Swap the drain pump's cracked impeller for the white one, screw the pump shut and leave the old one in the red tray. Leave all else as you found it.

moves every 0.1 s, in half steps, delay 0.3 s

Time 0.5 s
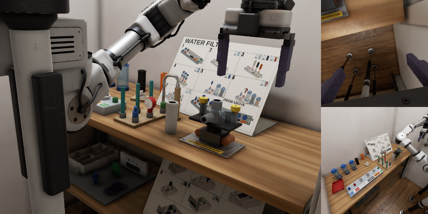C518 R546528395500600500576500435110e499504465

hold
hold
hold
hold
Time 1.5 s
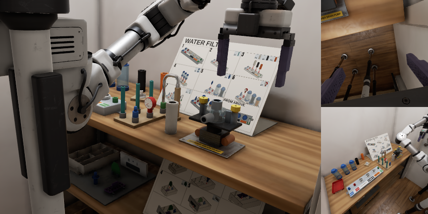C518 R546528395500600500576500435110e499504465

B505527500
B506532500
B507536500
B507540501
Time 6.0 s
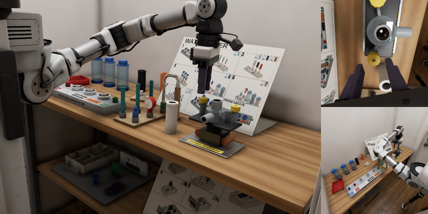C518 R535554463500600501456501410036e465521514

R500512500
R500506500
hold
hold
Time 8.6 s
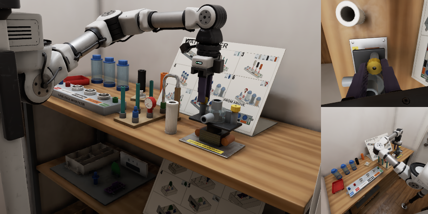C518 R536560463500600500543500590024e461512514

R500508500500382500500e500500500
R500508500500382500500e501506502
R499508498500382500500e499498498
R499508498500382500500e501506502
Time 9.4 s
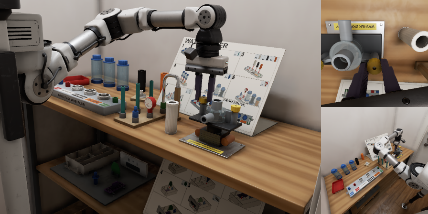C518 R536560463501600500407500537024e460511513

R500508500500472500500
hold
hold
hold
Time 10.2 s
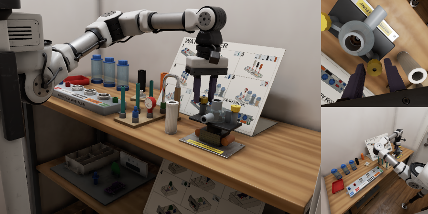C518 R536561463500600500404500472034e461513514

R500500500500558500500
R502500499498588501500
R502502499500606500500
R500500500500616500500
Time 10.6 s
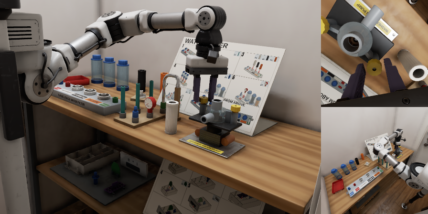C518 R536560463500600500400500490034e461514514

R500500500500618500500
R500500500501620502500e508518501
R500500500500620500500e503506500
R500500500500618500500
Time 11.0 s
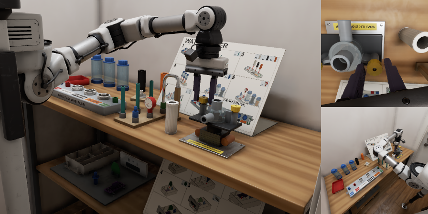C518 R536560463500600500422500563034e463520515

R500500500500618500500e500500500
R500502500500618500500e499494498
R500500500500618500500
R500500500500618500500e497494500
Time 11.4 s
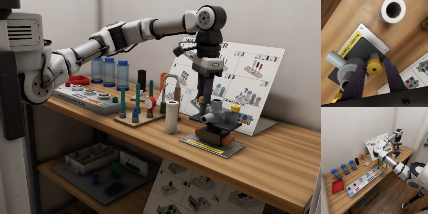C518 R536560463500600500484500599034e464521515

R500500500500618500500
R498498501501618502500e500500500
R500500500501620502500e497494500
R500500500500620500500
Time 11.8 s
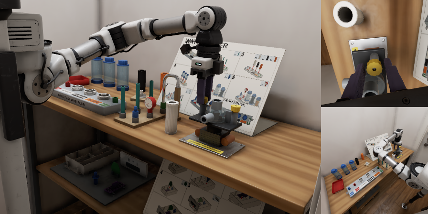C518 R536561463500600500563500578034e464521515

R500500500500618500500e503506500
R500502500500618503500e500500500
R502500499501618502500
R500500500500618500500e497494500
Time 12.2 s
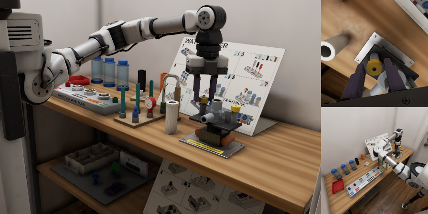C518 R536560463501600500600499495034e464521516

R500500500500618500500e497494500
R498500501500618500500
R500500500500618500500e503506500
R500500500500610503500e499494498
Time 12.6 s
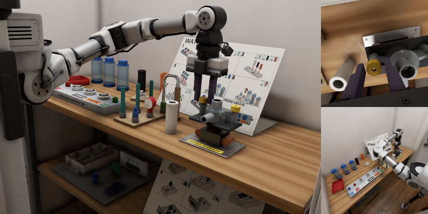C518 R536560463500600500564500423034e463520515

R500500500501594502480
R500500500500560500500
R500500500500526500500
R500500500500506500500
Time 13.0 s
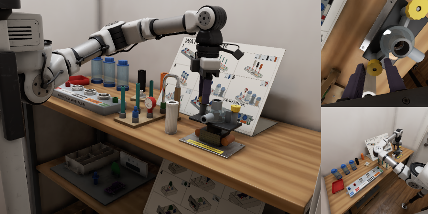C518 R536560463500600500493500400034e464521515

hold
hold
hold
hold
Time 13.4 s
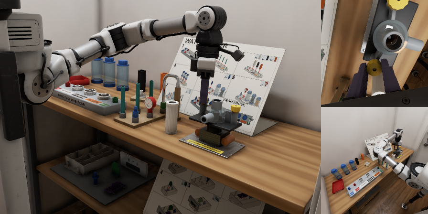C518 R536560463500600500481500402024e464522515

R500500500500472500500
R500500500500442500500
R500500500500412500500
R500500500500394500500
R500500500500384500500
R500500500502382499500
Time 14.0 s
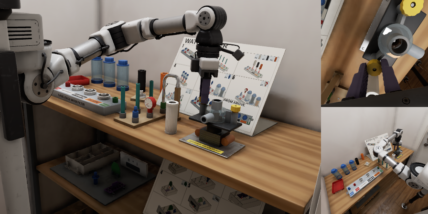C518 R536560463500600500507500400024e464520515

R500500500502380499500
R500500500502380499500e494480495
R500500500500382500500e498488497
R500500500500382500500e501506502
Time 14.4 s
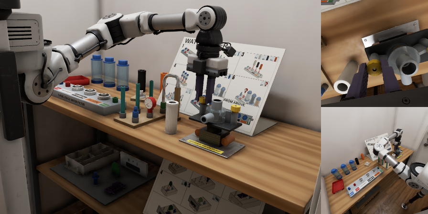C518 R536560463500600500577500437024e462514514

R500500500502382499500e500500500
R500500500502382499500e503504500
R500500500502382499500e500500500
R500500500502380499500e499496498
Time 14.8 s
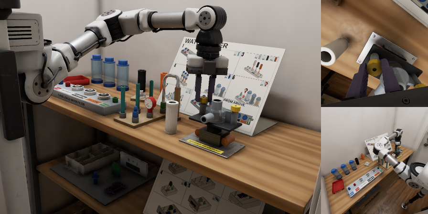C518 R536560463500600500597500525024e461512514

R500500500502380499500e500500500
R500500500502382499500
R500500500502382499500e500500500
R500500500502382499500e502498499
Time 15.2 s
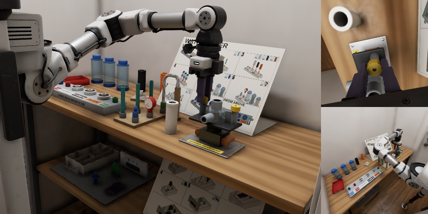C518 R536560463500600500546500589024e461512514

R500500500502382499500e503504500
R500500500502380499500e502500499
R500500500501380502500e500496497
R500500500501382502500e502500499
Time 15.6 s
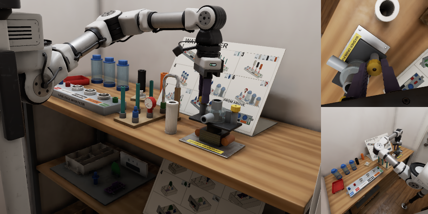C518 R536560463500600500466501594024e460512514

R500500500500382500500
R500500500501382502500e502500499
R500500500501390502500e504504499
R500500500500404500510
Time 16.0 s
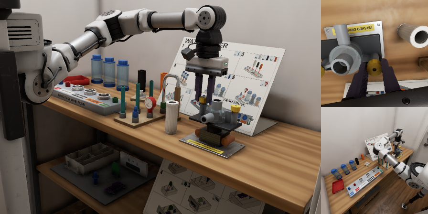C518 R536560463500600500412500547024e460512514

R500500500500440500500
R500500500501474502500
hold
hold
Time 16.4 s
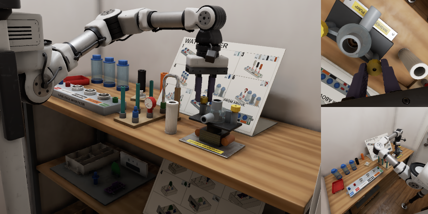C518 R536560463500600500403500477024e460511514

hold
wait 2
R500500500500528500500
R500500500500558500500
R500500500500588500500
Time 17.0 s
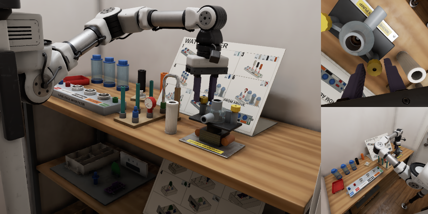C518 R536560463500600500404500472034e460510513

R500500500500606500500
R500500500500616500500
R500500500500618500500
R500500500500620500500e512536506
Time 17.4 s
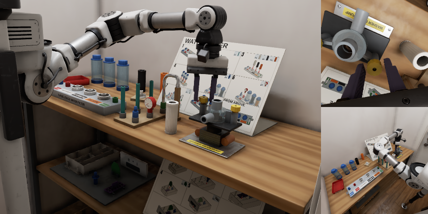C518 R536560463500600500404500526034e461514514

R500500500500620500500
R500500500498618501500e503506500
R500500500500618500500
R500500500500618500500e499492498
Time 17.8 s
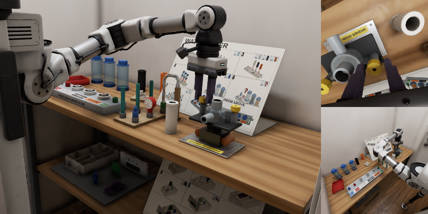C518 R536560463500600500455500589034e464521515

R500502500500618500500e499494498
R500500500501618502500
R500500500500618500500e502500499
R500500500500618500500e500498500
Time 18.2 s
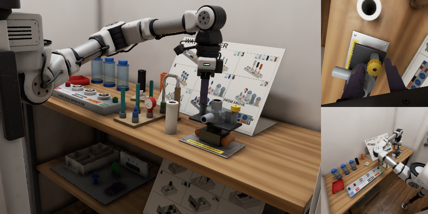C518 R536560463500600500526500597034e464521515

R500500500500618500500
R500500500500620500500e499494498
R500500500498620501500
R500498500501618502500e500500500
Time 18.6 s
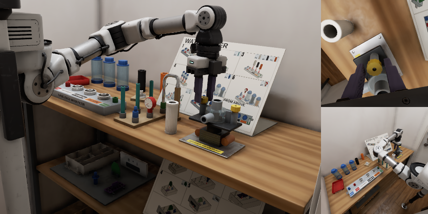C518 R536560463500600500589499546034e463520515

R500500500501618502500e499494498
R500500500500618500500
R500500500500618500500e501508502
R500502500500618500500e500498500
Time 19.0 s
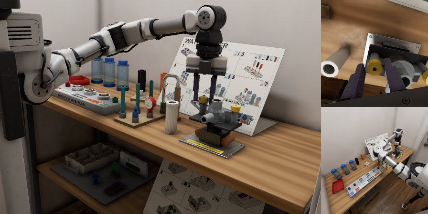C518 R536560463500600500589500455034e464520515

R500500500500618500500
R500498500500610500500
R500500500501596502480
R501502502501560502500
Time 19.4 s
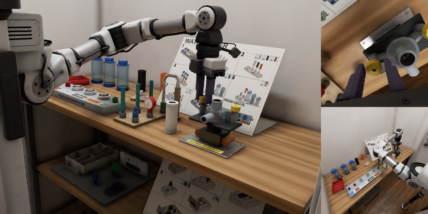C518 R536560463500600500527500404034e464521516

R500500500500526500500
hold
hold
hold
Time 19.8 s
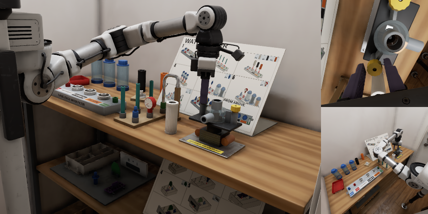C518 R536560463500600500481500402025e465524516

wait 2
R500500500500472500500
R500500500500440500500
R500500500500410500500
R500500500500394500500
R500500500500384500500e486464495
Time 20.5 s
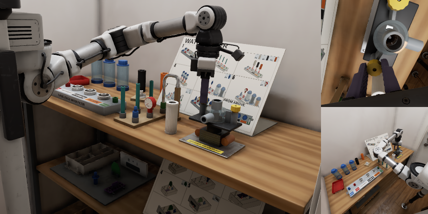C518 R536560463500600500493500400024e465523516

R500500500500382500500
R500500500500382500500
R500500500500382500500
R500500500502382499500
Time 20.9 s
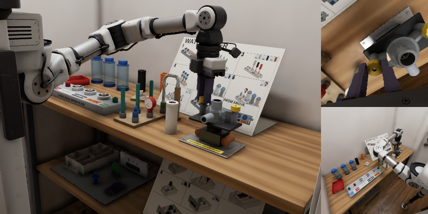C518 R536560463500600500563500422024e462516515

R500500500502382499500e496490498
R500500500502382499500e500500500
R502500499502380499500e502510503
R502500499502380499500
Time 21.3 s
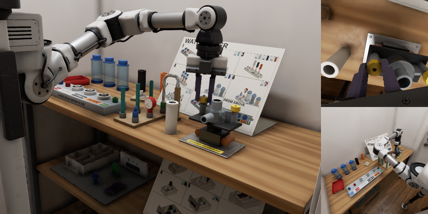C518 R536560463500600500600500494024e460511513

R502500499502382499500e501506502
R500500500502382499500
R500500500502382499500e501504502
R502500499502380499500e501502502
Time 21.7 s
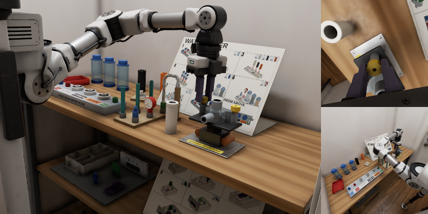C518 R536560463500600500571500570024e461512513

R502500499502382499500e500498500
R502500499502382499500e500500500
R500500500502382499500
R500500500502380499500e502502499
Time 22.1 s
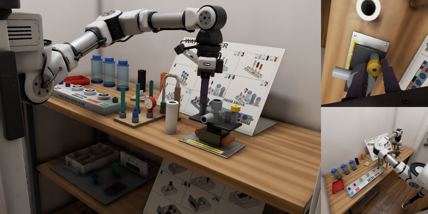C518 R536560463500600500496500600024e461512514

R500500500502380499500e503500498
R500500500500382500500e503504500
R500500500500384500500e502498499
R500500500500390500500
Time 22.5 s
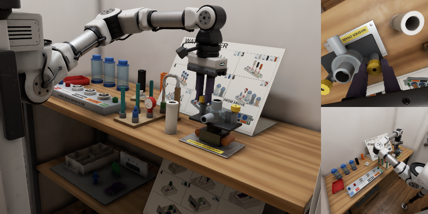C518 R536560463500600500423500564024e460512514

R500500500500404500510e499490496
R500500500501440502500
R500500500500474500500
hold
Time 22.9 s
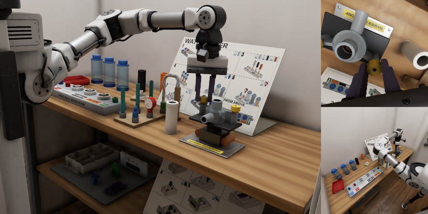C518 R536560463500600500400500490024e460510513

hold
hold
hold
hold
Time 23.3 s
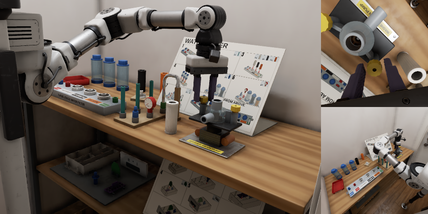C518 R536560463500600500404500472034e460510513

R500500500501528502500
R500500500501558502500e509524506
R500500500500588500500
R500500500500606500500
R500500500500616500500
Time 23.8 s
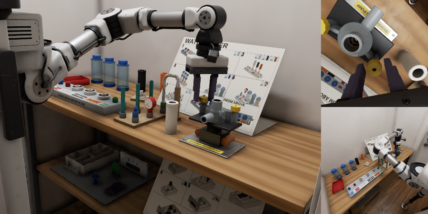C518 R536560463500600500401500484034e460510513

R502500499500618500500
R500500500500620500500
R500500500500620500500e503506500
R500500500501618502500
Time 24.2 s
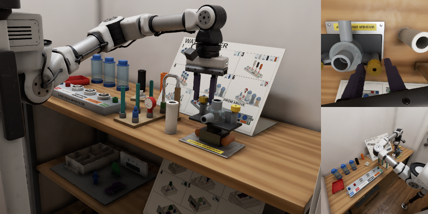C518 R536560463500600500416500555034e462517515

R500500500500618500500
R500502500498618501500e500500500
R500500500498618501500
R500498500500618500500e500498500
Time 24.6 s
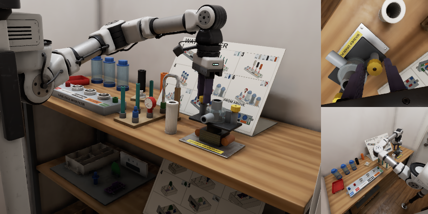C518 R536560463500600500495500600034e464521515

R500500500500620500500e497494500
R501500502500618500500
R500500500500618500500e499496498
R500500500500618500500e497494500
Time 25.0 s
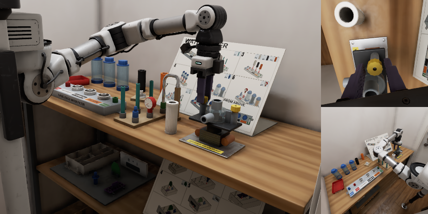C518 R536560463500600500571500571034e464520515

R498500501500618500500
R498500501500618500500e501504502
R500502500500620500500e502498499
R502500499500620500500
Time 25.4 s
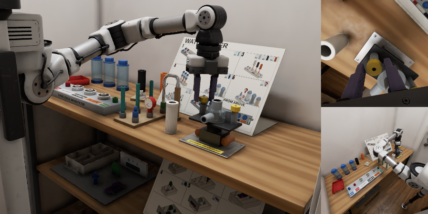C518 R536560463500600500600500506034e463520515

R500500500501618502500e500494497
R500500500501618502500
R500498500500616500500e503506500
R500500500500610500500e500500500
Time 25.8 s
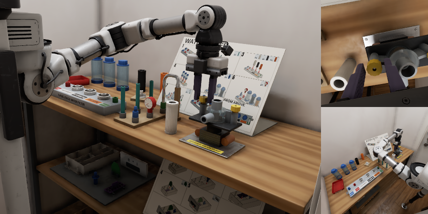C518 R536560463500600500563500423034e464521515

R500500500500596500480e496488498
R500500500500560500500
R500500500500526500500
hold
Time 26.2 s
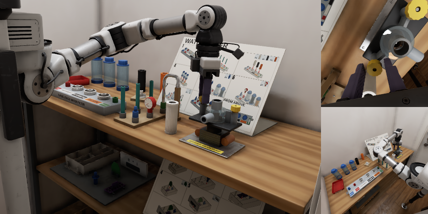C518 R536560463500600500492500400034e464520515

hold
hold
hold
hold
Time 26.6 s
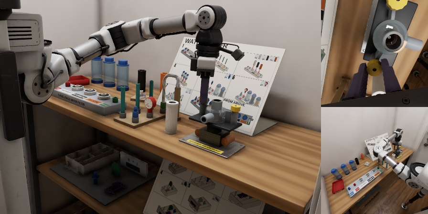C518 R536560463500600500481500402025e464520515

hold
R500500500500472500500
R500500500500440500500
R500500500500410500500
R500500500500394500500
R500500500500384500500
R500500500500382500500
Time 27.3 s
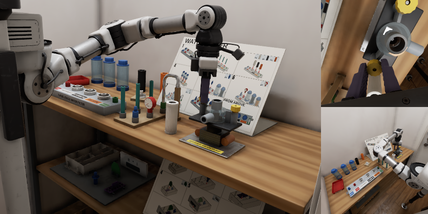C518 R536560463500600500508500400025e463518515

R500500500500382500500e494478495
R500500500500382500500e496490498
R500500500500382500500e500502500
R500500500502382499500e501506502
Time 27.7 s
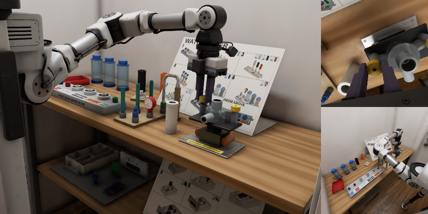C518 R536560463500600500577500437025e461512514

R500500500502382499500
R500500500500380500500e500500500
R500500500502380499500
R502500499502382499500e502508503
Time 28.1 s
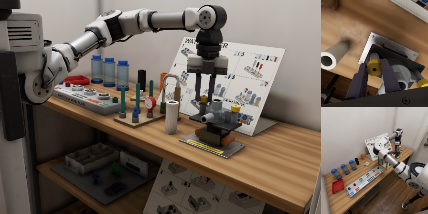C518 R536560463500600500600500504025e461512514

R502500499502382499500
R502500499502382499500e501504502
R500500500502380499500e500502500
R500500500502380499500e499498498
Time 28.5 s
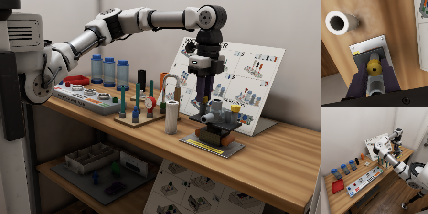C518 R536560463500600500555500583025e461512514

R500500500502382499500e500500500
R500500500502382499500
R500500500502382499500e503504500
R500500500502380499500
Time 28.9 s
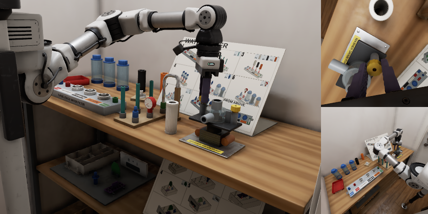C518 R536560463500600500485500599025e461512514

R500500500500382500500e500500500
R500500500500382500500e502500499
R500500500500390500500
R500500500500404500510e499490496
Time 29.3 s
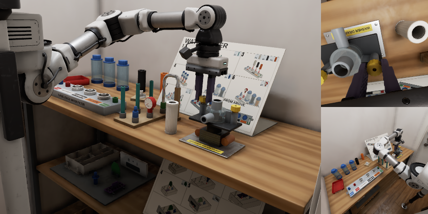C518 R536560463500600500417500556025e460511514

R500500500500440500500
R500500500500474500500
hold
hold
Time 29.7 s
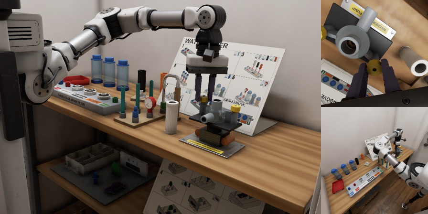C518 R536560463500600500403500477025e460510513

hold
hold
hold
R500500500500528500500e508518504
